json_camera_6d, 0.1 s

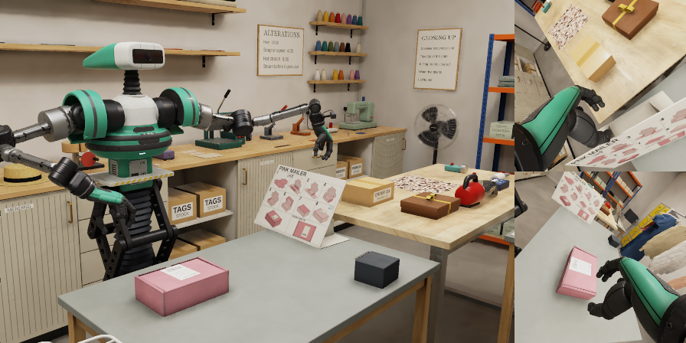R -407 157 1447, 14 95 29, 87 -25 42, 52, tips 15 13 125, 24 80 125, 6 80 125, -10 40 66, -22 39 59. L 282 -72 2233, -28 96 -2, -73 -22 -65, 47, tips 15 -16 124, 24 -77 125, 6 -77 126, -10 -40 66, -21 -39 60. Base. Camera 726, 1 -98 -21
{"right": {"position": [-0.407, 0.157, 1.447], "rotation": [-0.474, -0.191, 0.860, 0.870, -0.252, 0.424], "gripper": 0.052, "thumb": [0.015, 0.013, 0.125], "index": [0.024, 0.080, 0.125], "middle": [0.006, 0.080, 0.125], "ring": [-0.010, 0.040, 0.066], "little": [-0.022, 0.039, 0.059]}, "left": {"position": [0.282, -0.072, 2.233], "rotation": [0.627, 0.169, -0.760, -0.728, -0.222, -0.649], "gripper": 0.047, "thumb": [0.015, -0.016, 0.124], "index": [0.024, -0.077, 0.125], "middle": [0.006, -0.077, 0.126], "ring": [-0.010, -0.040, 0.066], "little": [-0.021, -0.039, 0.060]}, "base": [0.000, 0.000, 0.000]}

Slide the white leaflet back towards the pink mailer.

{"right": {"position": [-0.407, 0.157, 1.447], "rotation": [-0.474, -0.192, 0.860, 0.870, -0.251, 0.424], "gripper": 0.052, "thumb": [0.015, 0.013, 0.125], "index": [0.024, 0.081, 0.126], "middle": [0.006, 0.081, 0.126], "ring": [-0.010, 0.040, 0.066], "little": [-0.021, 0.039, 0.059]}, "left": {"position": [0.277, -0.072, 2.235], "rotation": [0.635, 0.182, -0.750, -0.710, -0.245, -0.660], "gripper": 0.047, "thumb": [0.015, -0.016, 0.124], "index": [0.024, -0.077, 0.125], "middle": [0.006, -0.077, 0.126], "ring": [-0.010, -0.040, 0.066], "little": [-0.021, -0.039, 0.060]}, "base": [0.000, 0.000, 0.000]}
